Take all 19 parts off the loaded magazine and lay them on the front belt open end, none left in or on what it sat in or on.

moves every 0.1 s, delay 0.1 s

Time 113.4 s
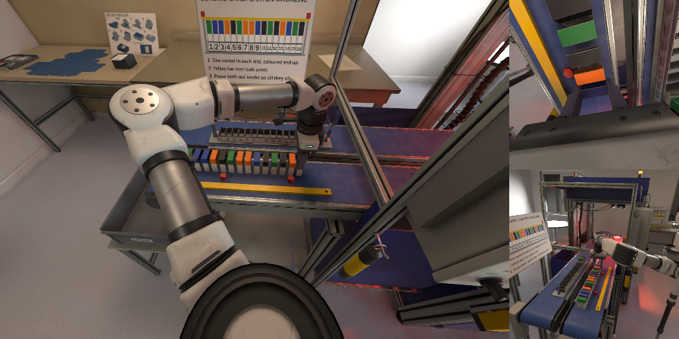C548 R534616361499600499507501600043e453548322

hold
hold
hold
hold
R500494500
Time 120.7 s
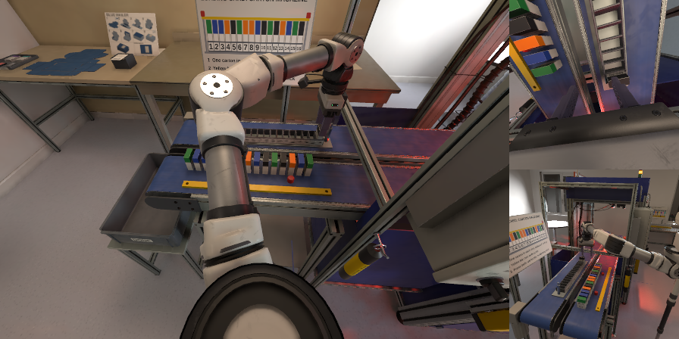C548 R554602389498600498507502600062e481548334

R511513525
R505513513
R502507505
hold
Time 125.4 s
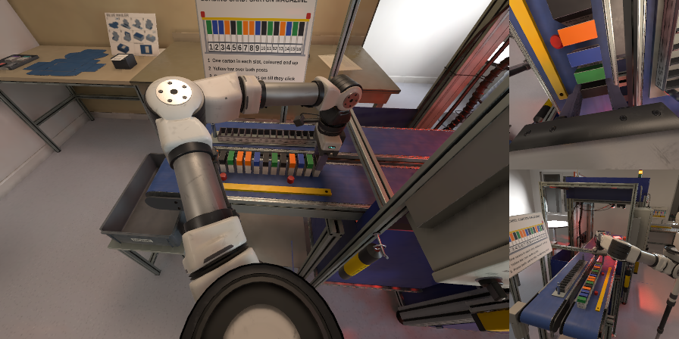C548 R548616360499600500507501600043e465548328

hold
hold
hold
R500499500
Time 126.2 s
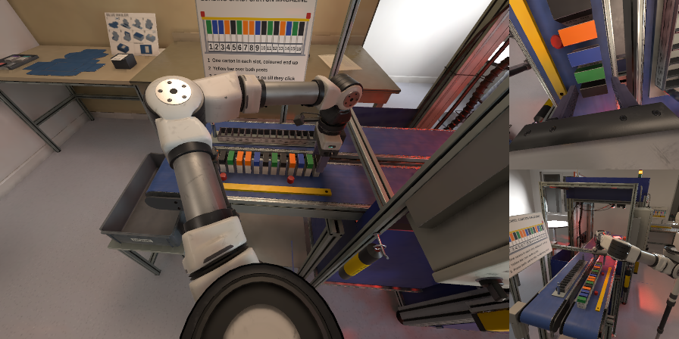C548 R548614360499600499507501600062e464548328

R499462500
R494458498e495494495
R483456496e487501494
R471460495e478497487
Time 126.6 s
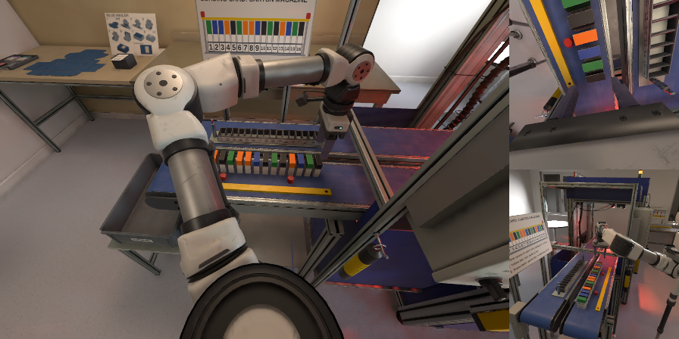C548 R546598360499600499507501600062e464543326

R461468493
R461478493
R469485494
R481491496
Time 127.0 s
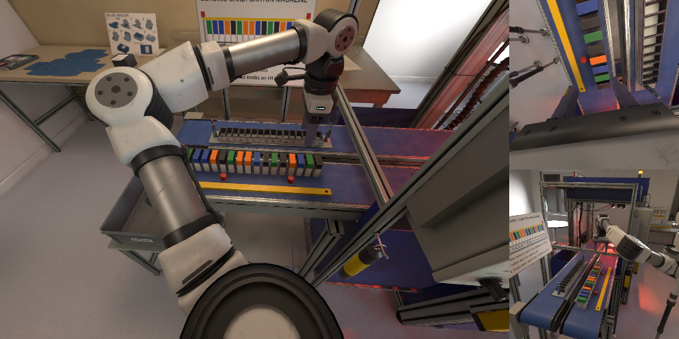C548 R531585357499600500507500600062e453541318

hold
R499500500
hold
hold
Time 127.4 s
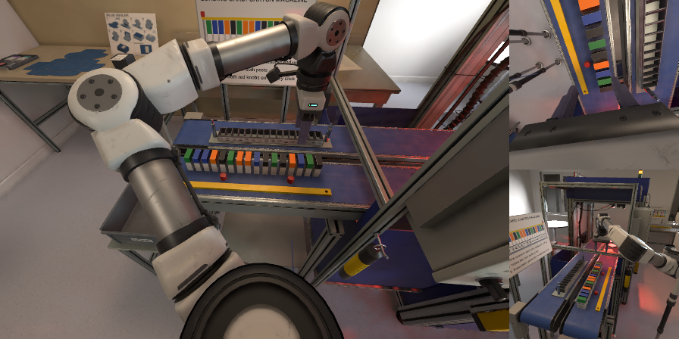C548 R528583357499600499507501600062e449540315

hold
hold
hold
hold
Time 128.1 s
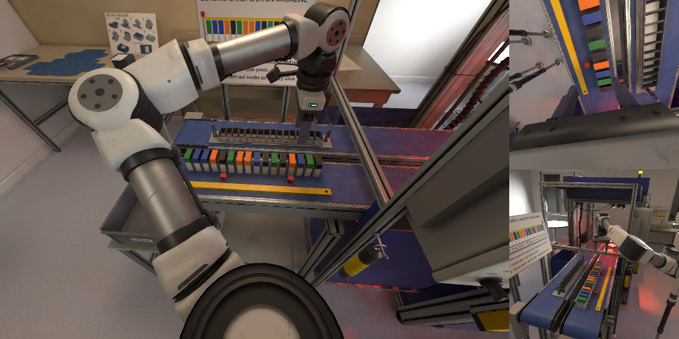C548 R528583357499600499507501600062e450540316

done
